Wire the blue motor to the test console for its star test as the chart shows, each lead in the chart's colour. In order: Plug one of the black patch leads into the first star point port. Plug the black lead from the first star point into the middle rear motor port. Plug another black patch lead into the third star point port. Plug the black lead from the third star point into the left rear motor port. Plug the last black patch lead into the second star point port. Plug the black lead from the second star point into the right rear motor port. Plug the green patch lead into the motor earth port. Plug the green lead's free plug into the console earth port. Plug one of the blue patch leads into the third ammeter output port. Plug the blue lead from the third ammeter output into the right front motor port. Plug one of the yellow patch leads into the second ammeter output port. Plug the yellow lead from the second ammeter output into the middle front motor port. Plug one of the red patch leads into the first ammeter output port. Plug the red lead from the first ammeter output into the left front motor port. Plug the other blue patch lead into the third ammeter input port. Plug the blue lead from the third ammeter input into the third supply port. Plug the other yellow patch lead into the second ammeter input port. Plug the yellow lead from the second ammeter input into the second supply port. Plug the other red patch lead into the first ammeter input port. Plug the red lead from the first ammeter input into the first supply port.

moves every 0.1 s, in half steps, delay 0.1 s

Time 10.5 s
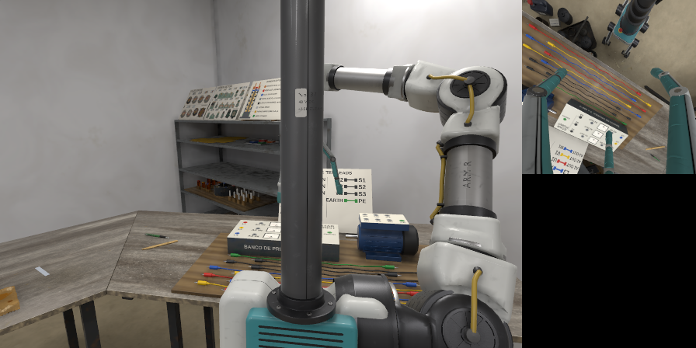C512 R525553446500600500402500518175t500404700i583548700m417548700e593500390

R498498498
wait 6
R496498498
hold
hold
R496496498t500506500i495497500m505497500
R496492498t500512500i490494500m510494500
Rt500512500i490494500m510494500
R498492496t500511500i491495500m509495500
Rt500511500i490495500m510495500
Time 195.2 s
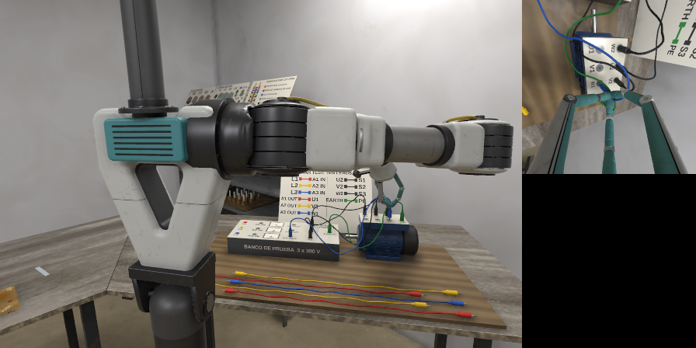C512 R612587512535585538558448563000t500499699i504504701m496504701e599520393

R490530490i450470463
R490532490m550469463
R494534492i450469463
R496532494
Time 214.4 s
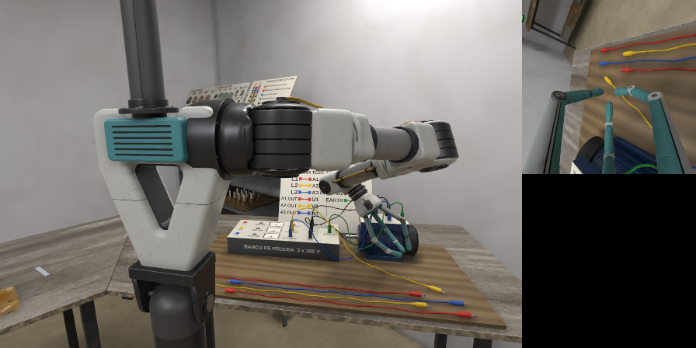C512 R610614468557569455447572545025t500481699i516509700m484510699e589526419

R533572471
R520556482
R508536490500498498500
R502518494
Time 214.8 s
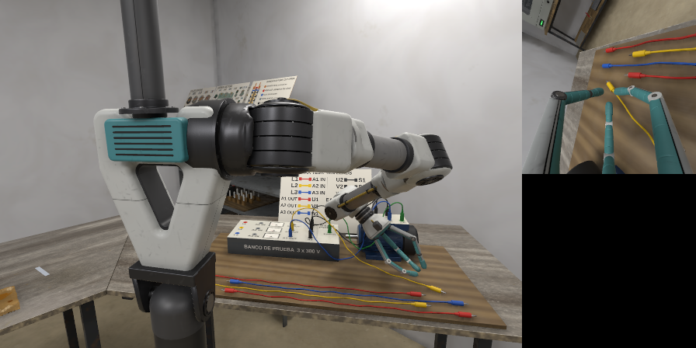C512 R616625463561563452450577539025t500481699i516509700m484510699e587532420

hold
hold
hold
hold
hold
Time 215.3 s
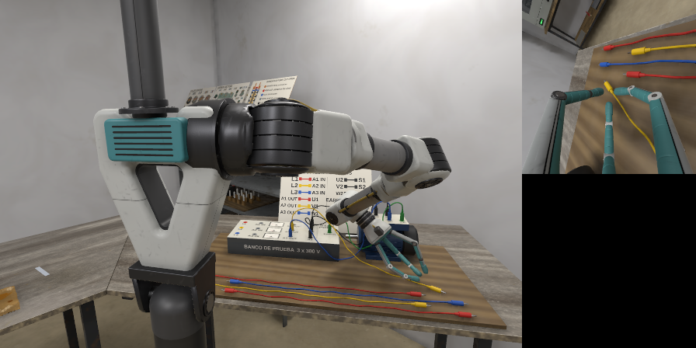C512 R617627463561563453450578539025t500481699i516509700m484510699e587532420

R508504496500510500500t500504500i497498500m504498500
R518512492500520500500t500505499i493496498m506496498
R522520490500526500500t500501500i498499500m501499500
R518524492500526500500t500503499i496498499m504498499
R510524494500518500500t500510497i488493496m512493496
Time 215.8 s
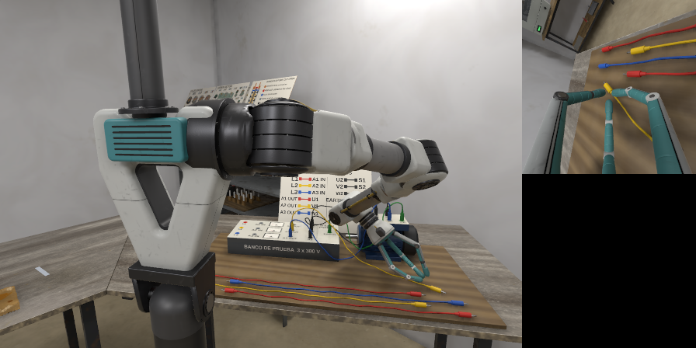C512 R619629461557563447454578543016t500485699i511507699m487507699e585535422

R504522496t500502499i497498499m502499499
R500522496t500496502i505503502m495502502e486514514
R498518498
R498512498
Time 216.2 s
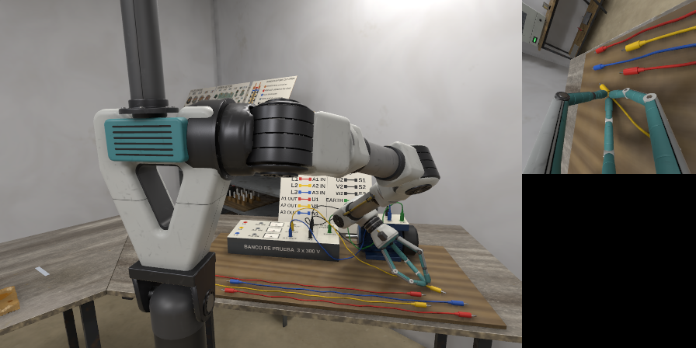C512 R620633461553563443457578546012t500487699i510506699m489506699e583537424

hold
R498502498m499502501
Rt500503500i498501501m502502501
Rt500505500i496500501m504500501
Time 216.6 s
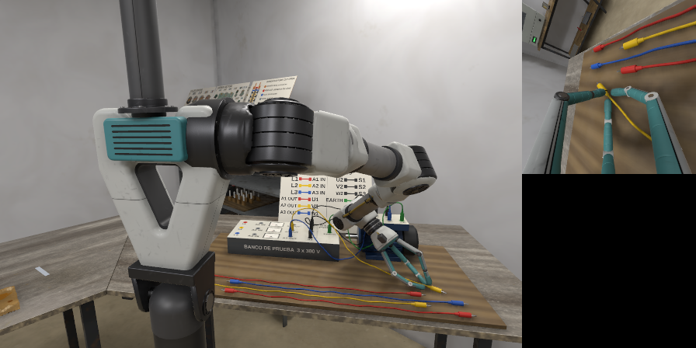C512 R620634461553563443457578546014t500486700i511504699m488504699e582537425

Rt500505500
Rt500505500i495499500m504500500
Rt500505500i495499500m505500500
Rt500506500i495499500m505500500
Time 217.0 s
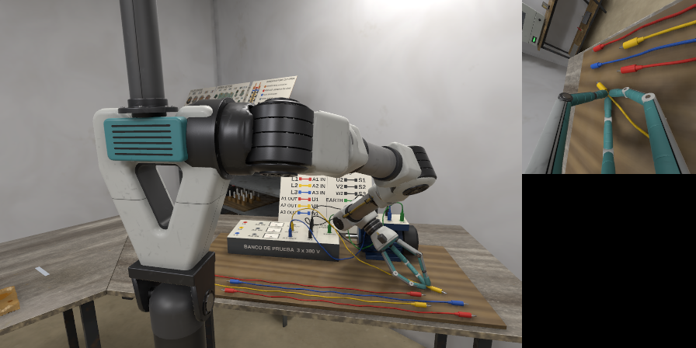C512 R620634461553563443457578546003t500492700i507502700m492502699e582537425

Rt500500499i494499500m505499500
R498492496t500500499i493498499m506499500
R498484496i493498499m507498499
R498466496i493498499m508498499
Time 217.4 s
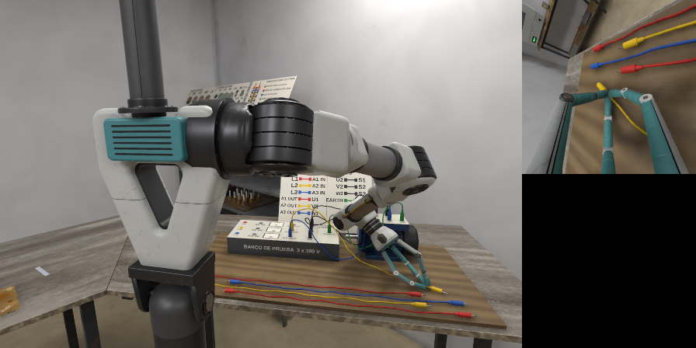C512 R620634461553563443457578546002t500492700i506501701m493502701e583537424

R498448498t500502499i494499498m506499498
R498424498t500510496i484493493m515494493
R496412498t500517493i475488487m525488488
R496426498t500521491i469484483m530485484
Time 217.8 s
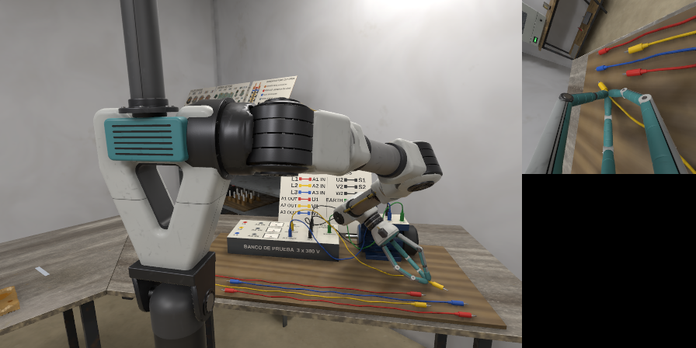C512 R620627461553563444457578546000t500494699i505501701m494501701e586532421

R496454498
hold
hold
hold
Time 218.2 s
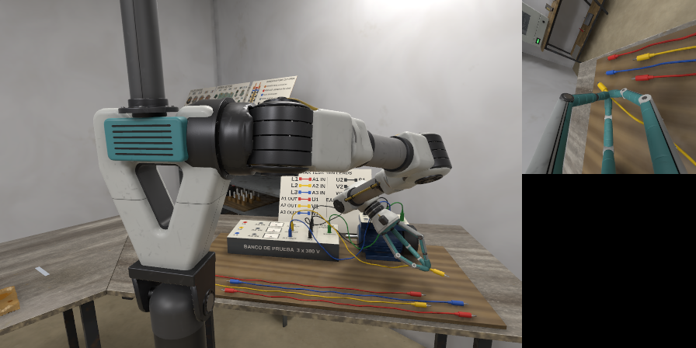C512 R620619461553563444457577546000t500496698i505501701m495501700e587530420

R496466506506506500500t500522490i466482480m533482481e504482500
R496436512514512500500t500526488i461479476m538479477e514464486
R497406524526520499500t500526488i460478475m539479476e520450480
R495396532534526499500t500526488
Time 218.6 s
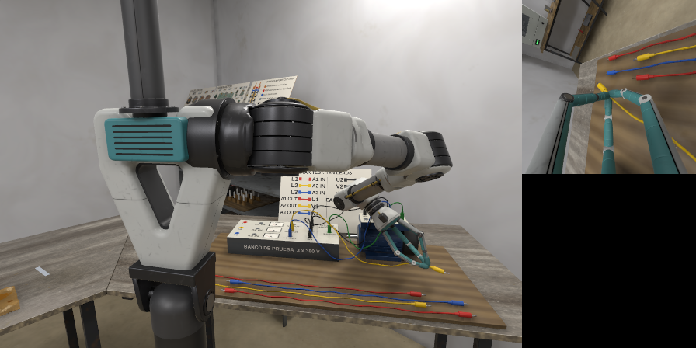C512 R620615462551565444458576550000t500497697i505501701m495502700e589525419

R495394538540530499500
R491398542542530499500
R489402542544530499500
R485406542544530501500
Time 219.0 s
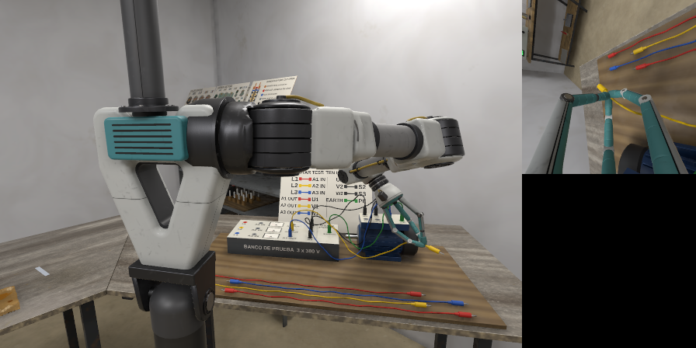C512 R619600469544576452468563571000t500497697i505501701m495502700e592518414

R483412542544532501500
R481418540542532501500
R479422540542532499500e511468476
R477426539542530499500
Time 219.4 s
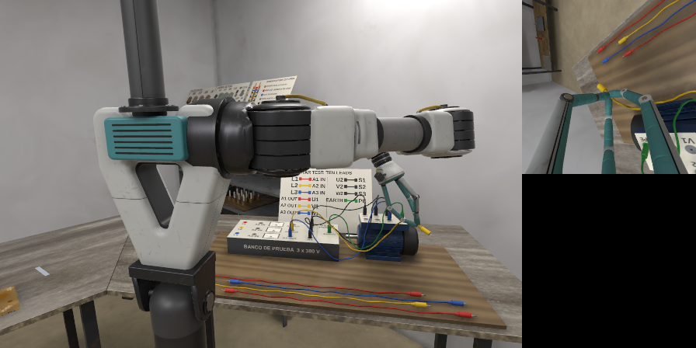C512 R616587477536586465481544588000t500497697i505501701m495502700e594513410

R473430537544530499500
R471434533544530501500
R467440533544530501500
R465444531544530501500
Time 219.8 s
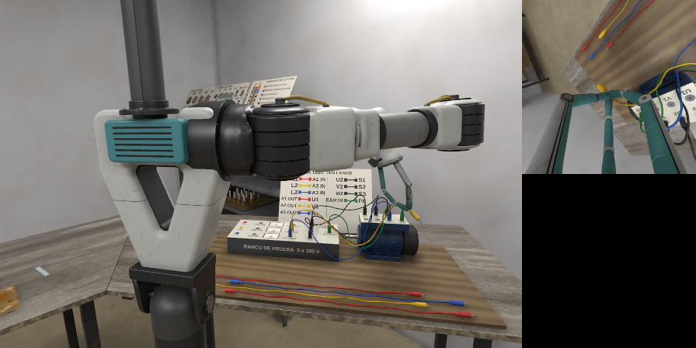C512 R612577484532593480497522598000t500497697i505501701m495502700e596509405

R463450533544530501500
R461454531544532501500
R459458531544532501500
R457462531544532499500
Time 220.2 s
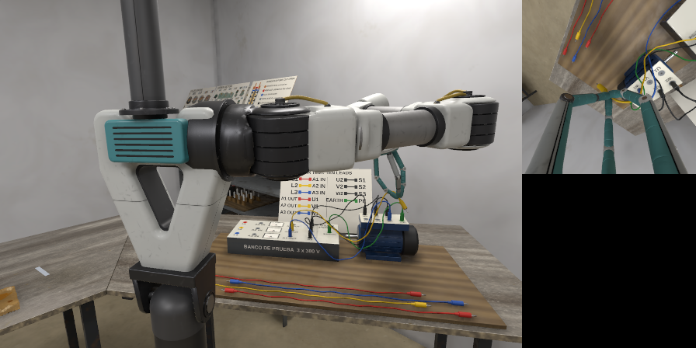C512 R607570490530595498513498599000t500497697i505501701m495502700e598509400

R457468533544530499500
R457474535544530501500
R459482537544530501500e506502478
R461490539542530501500e504506486
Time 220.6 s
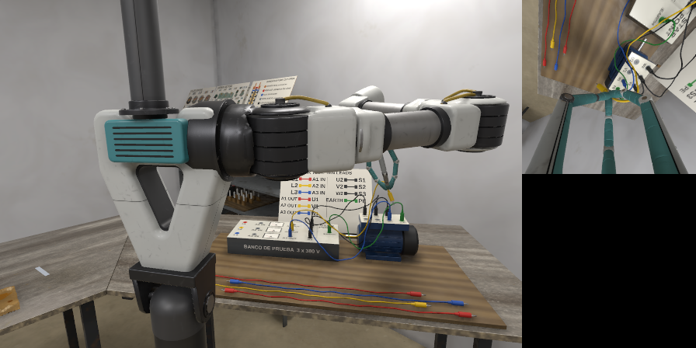C512 R601565497531594515530475592000t500497697i505501701m495502700e599509397

R469500545542530501500
R479512546544530501500
R495530546544530501500
R509544540544530499500
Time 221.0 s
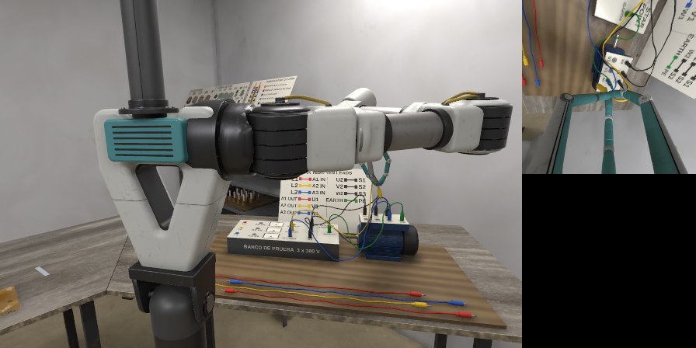C512 R597565505535589531544456578000t500497697i505501701m495502700e599512395

R519560534540528499500
R523570530534522499500
R521572524524514499500
R518564518
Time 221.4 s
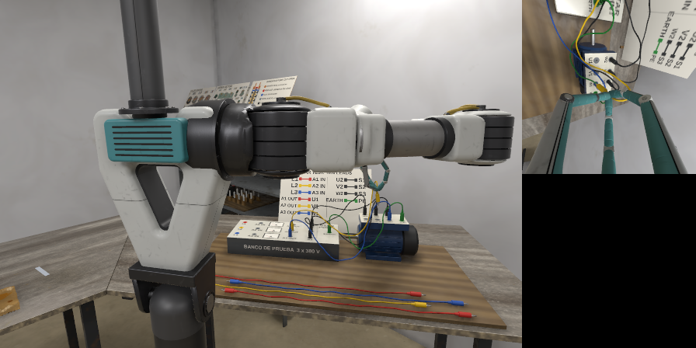C512 R600574512540581543554441560000t500497697i505501701m495502700e599518394

R510542512
R504522506
hold
hold
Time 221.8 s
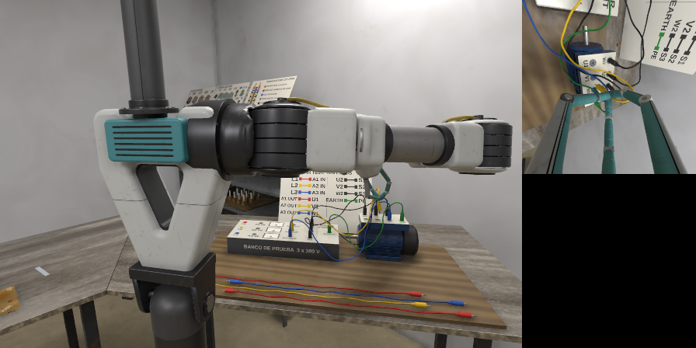C512 R603582514541579545555439557000t500497697i505501701m495502700e599520394

R496496498
hold
hold
hold
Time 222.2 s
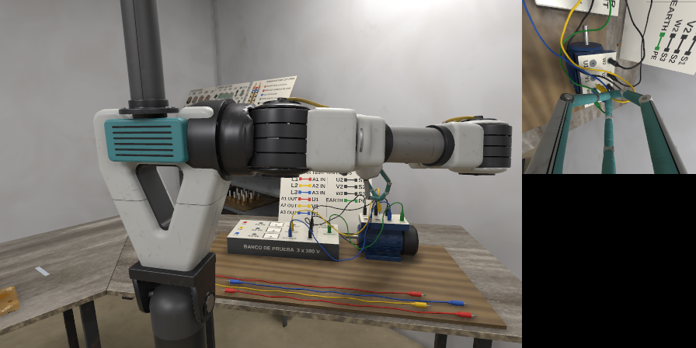C512 R603582514541579545555439557000t500497697i505501701m495502700e599520394

hold
R488504500
R480510502
R478516504
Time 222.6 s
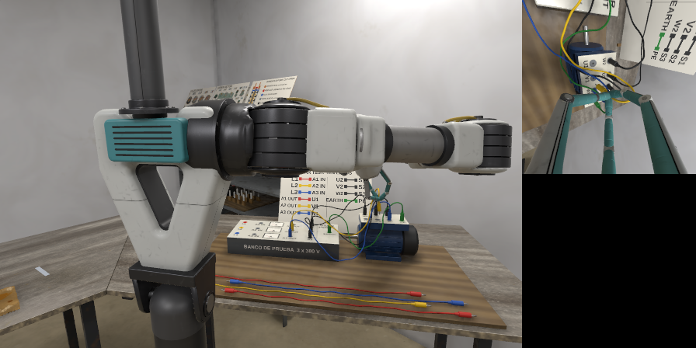C512 R602582514541579545555439557000t500497697i505501701m495502700e599521394

R484514504
R494514502
R502512500e500498500
R506512502
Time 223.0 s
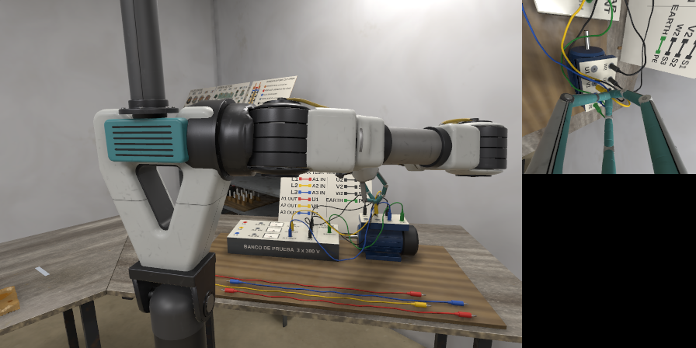C512 R600585515541579545555439557000t500497697i505501701m495502700e599522395

R508512502
R506514498
R502512492
R500508492
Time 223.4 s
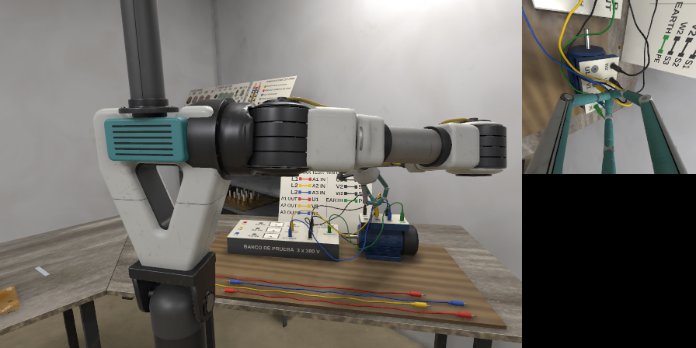C512 R602587515541579545555439557000t500498697i505502701m495502700e599521395

hold
hold
hold
hold
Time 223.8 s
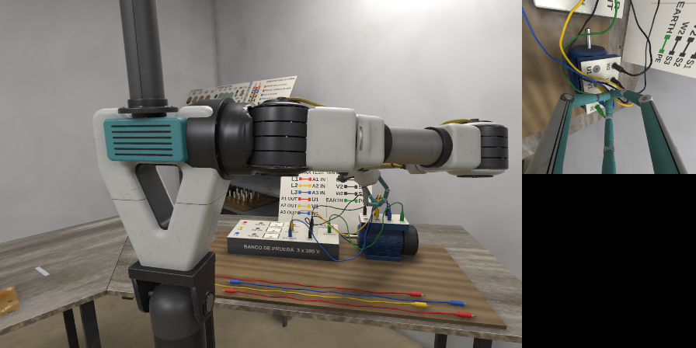C512 R602588515541579546555438556000t500498697i505502701m495503700e599522395

R500512494
R500520490t500532483i452473466m547473467
R498530490t500534482i450472464m549472465
R496534490498502500500i449471463m549471464
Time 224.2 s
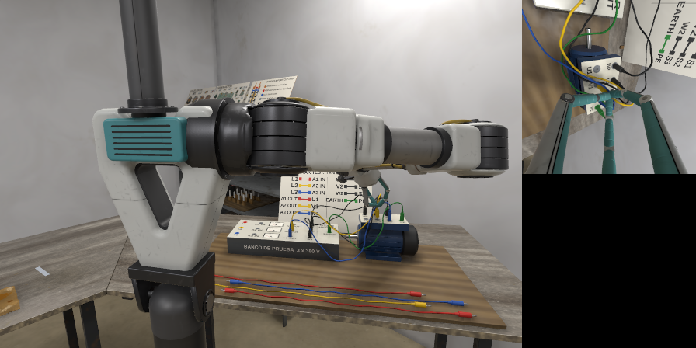C512 R602589514541579546555438556000t500499696i504502701m496503700e599522394

R496532492
R496532494t500532483i450470463
R498530494t500528486i453471467m546471468
Rt500529485i452470466m547470467
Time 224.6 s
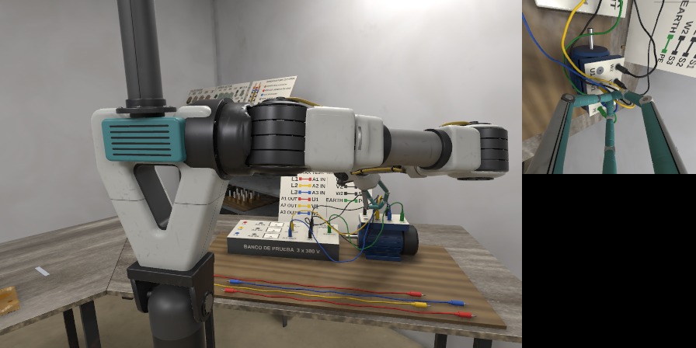C512 R601590514542578546555437555000t500501695i503505700m496505700e599523394

R500526496t500530484i451469464m548470465
Ri450468463m549469464
hold
hold
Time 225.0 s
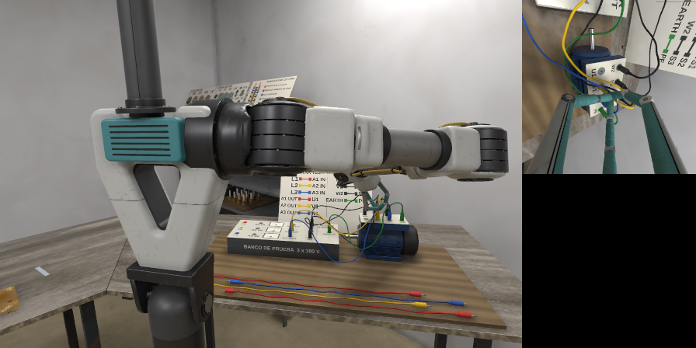C512 R602591513542578546555437555000t500501695i504505701m496505700e599523394

R500508498
R502498500
R502492502
R502488502i451469464m548470465
Rt500520490i462477475m537477476
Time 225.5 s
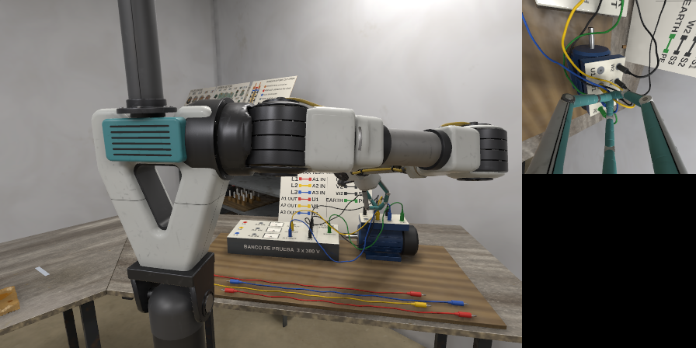C512 R602590514542579545555439556000t500500696i504503701m496504700e599523394

R500494498t500501499i488491491m512491492
R498496498t500487503i506503498m494502498
R496494496t500492504i504502499m496501500
R490482490t500489503i508506500m492505500
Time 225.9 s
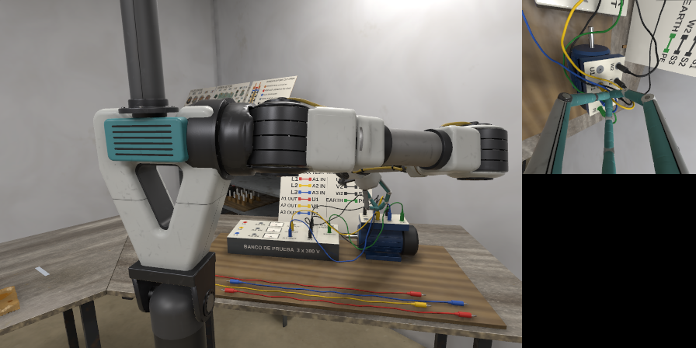C512 R602590514542579545555439556007t500490699i508504699m492504699e599523394

R480464480t500491501i511507501m489508501
R463442467500500502500t500493500i510506500m492505500
R445426455498502506500i505503500m497502500
R423422446494508516500i499500500e508468478
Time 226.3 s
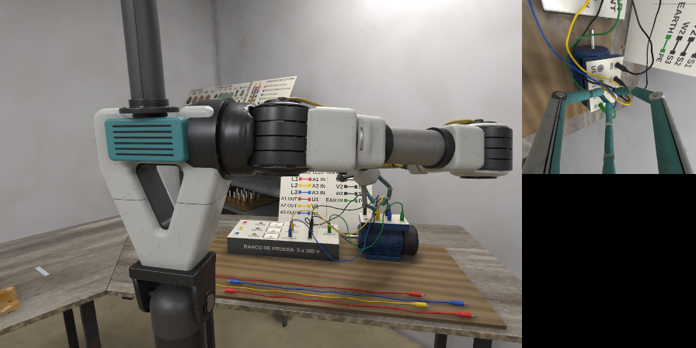C512 R598584510541580545556439556027t500482699i518511699m483510699e599521392

R403430444493514524500i498499500e504466494
R385458451489518532500
R373484459487520538500
R369510467485520542500
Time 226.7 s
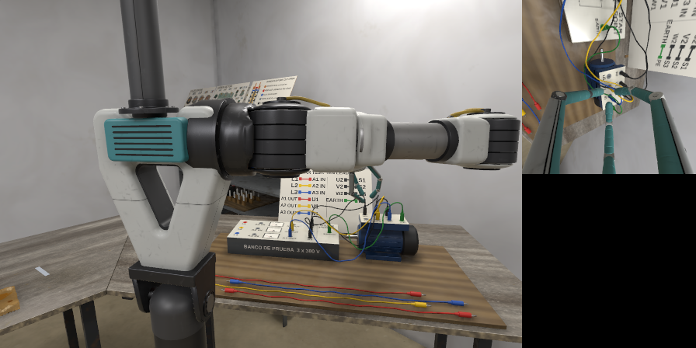C512 R579576501530588537571454553025t500482699i516510699m483510699e600517393

R371524471485522542500
R373532475485522544500
R375536477485522544500e491506532
R378538481487522544500
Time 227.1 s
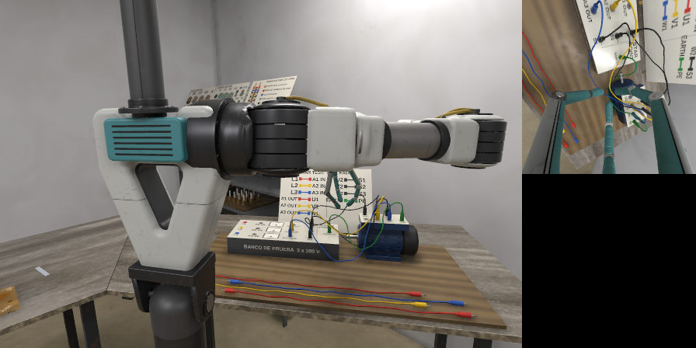C512 R561581497514595528584473547025t500482699i516510699m483510699e598518399

R382540481487522544500
R384540483487524544500
R386540483487524544500
R386538483487522544500
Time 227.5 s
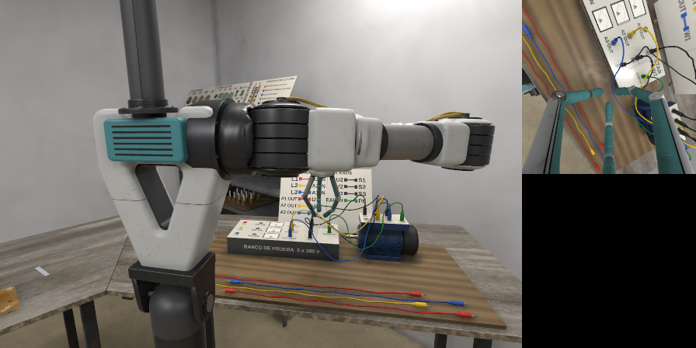C512 R542588494495598521593497537025t500482699i516510699m483510699e597520403

R386538483487522544500
R386538481487522544500e494528506
R386536483487522544500e494526506
R384536481487522544500
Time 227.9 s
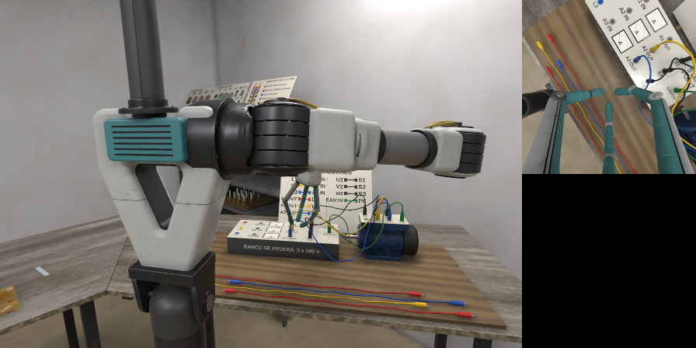C512 R523594491474595516594522525025t500482699i516510699m483510699e595525405

R384536481487522544500
R381538479485522544500
R381540479487522544500
R378544479487522544500
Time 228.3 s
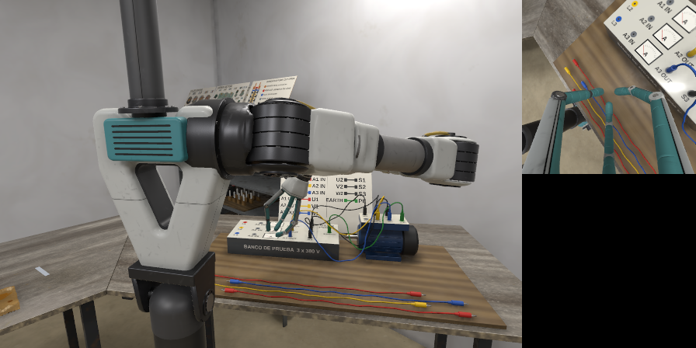C512 R503600488454588513589545511025t500482699i516510699m483510699e593531407

R377548477487524544500
R375554477487522544500e482562498
R375562477487522544500
R382572481489522542500
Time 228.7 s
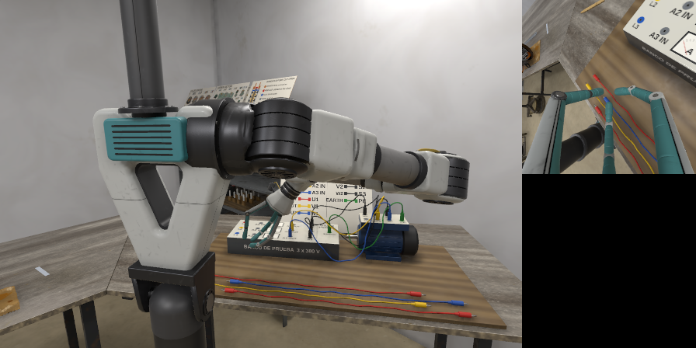C512 R483608485436576514576565497025t500482699i516510699m483510699e590541408

R390580482489520538500
R412584486493516528500
R430578490494510518500
R454568495
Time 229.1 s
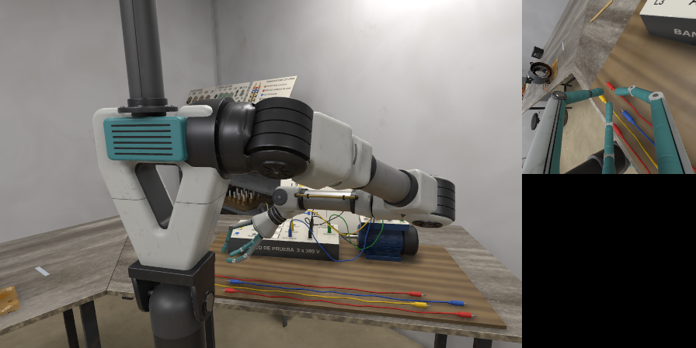C512 R466621483425564516562577486025t500482699i516510699m483510699e585554408

R470552497
R484534498
R492518498
hold
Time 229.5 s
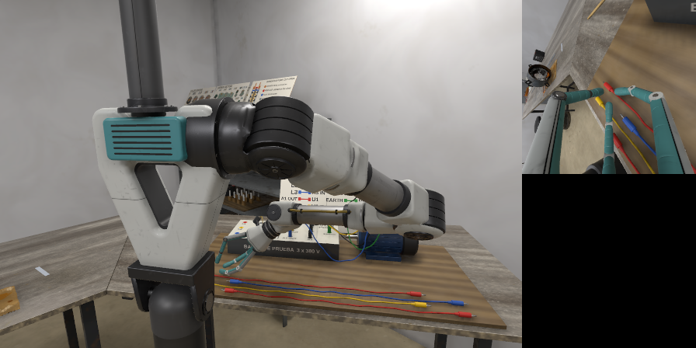C512 R464627483424563517562578486025t500482699i516510699m483510699e582558408

hold
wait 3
R486504500t500504500i497498500m504498500
R476512505
R472520505t500501500i500499500m500499500e486512516
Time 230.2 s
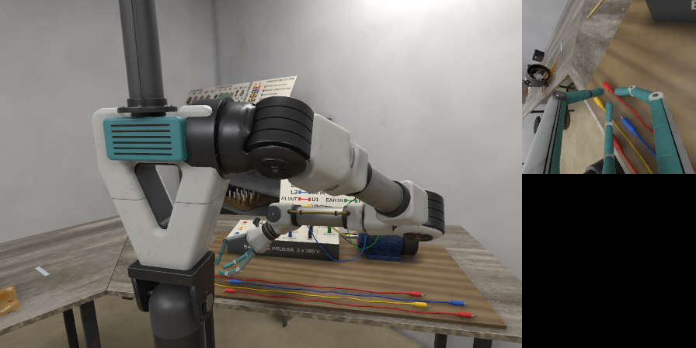C512 R463627483424563517562578486021t500484699i515509699m486509699e581559409

R476526505t500506498i493496498m507496498
R484526504t500501500i499499500m501499500
R490524500t500505499i494497498m506497498
R496522498t500497501i502501501m498501501
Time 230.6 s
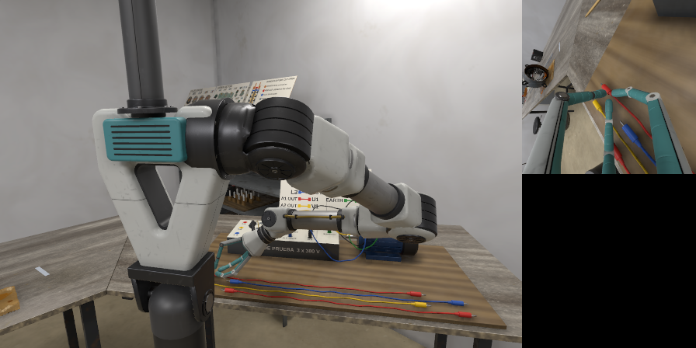C512 R460632484424563517562578486012t500488699i511506698m490506698e579562411

R498520498t500498501
R498514498t500497501
hold
Ri501502501m499502501
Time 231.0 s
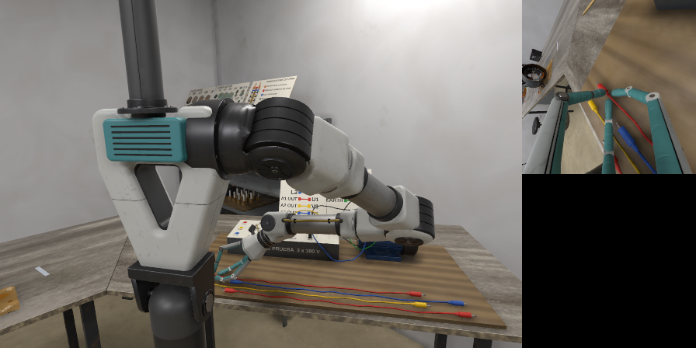C512 R460634484424563517561578486014t500486700i511505698m489505699e578562411

Rt500503500i499501501m501501501
Rt500505500i497500501m503500501
R496502498t500505500i497500501m504500501
Rt500505500i496500501m504500501
